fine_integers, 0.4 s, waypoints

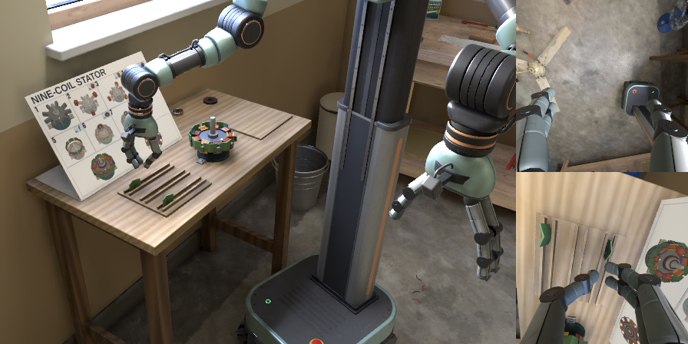R 486 -288 90, 3 -6 -100, 55 -83 7, 8, tips 0 -13 145, 12 12 147, -12 12 147. L 464 547 375, 0 0 -100, 0 -100 0, 126, tips 0 75 145, 12 -74 147, -12 -74 147. Base. Camera 1031 795 835, -56 -63 -54, -76 65 4
48582,-28817,9001,29441,8782,164,754,0,-1284,14509,1152,1192,14689,-1152,1169,14696,46446,54712,37535,31400,-5,-35,12610,0,7514,14544,1151,-7409,14653,-1152,-7409,14653,0,0,0

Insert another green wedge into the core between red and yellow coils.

51488,-29203,6675,30398,4402,95,718,0,-1290,14505,1151,1180,14693,-1152,1156,14699,46502,54720,37523,31404,-2,-20,12610,0,7516,14543,1151,-7410,14652,-1152,-7410,14652,-11,20,3
